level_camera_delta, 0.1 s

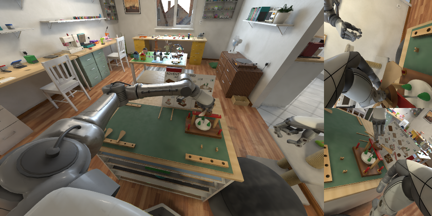R 522 407 259, 0 100 0, -51 0 86, 6, tips 17 35 123, 18 67 124, 7 47 80, -11 44 71. L 268 441 488, 40 85 34, -74 9 66, 1, tips 16 -38 135, 17 -62 136, 7 -48 70, -11 -46 62. Base. Camera 647, 0 66 75, 100 0 0

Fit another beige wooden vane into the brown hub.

R500500500500500500499t500501500i500499500m500500500r500500500 L500503500500500500499t501491498i501508497m500500500r500500500 B500500500
